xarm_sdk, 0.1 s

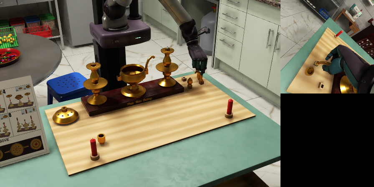R 443 298 83, 0 0 -100, 100 1 0, 9, tips 15 29 125, 15 64 126, 7 43 74, -10 40 66, -21 39 60. Base. Camera 1680 -517 809, -80 32 -50, 38 92 -3
arm.set_servo_cartesian([443.2, 298.3, 82.6, -179.9, 0.0, 90.9])
arm.set_gripper_position(83)
arm.move_thumb(15.4, 29.5, 124.6)
arm.move_index(15.3, 64.5, 125.6)
arm.move_middle(6.5, 43.3, 74.2)
arm.move_ring(-9.7, 40.0, 66.0)
arm.move_little(-21.0, 38.8, 59.9)
base.move(0.0, 0.0, 0.0)

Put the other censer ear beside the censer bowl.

arm.set_servo_cartesian([442.2, 297.7, 78.6, -180.0, 0.0, 90.9])
arm.set_gripper_position(29)
arm.move_thumb(14.8, 34.1, 124.6)
arm.move_index(15.8, 58.4, 125.6)
arm.move_middle(6.5, 43.5, 73.9)
arm.move_ring(-9.8, 40.2, 65.2)
arm.move_little(-20.8, 38.7, 59.9)
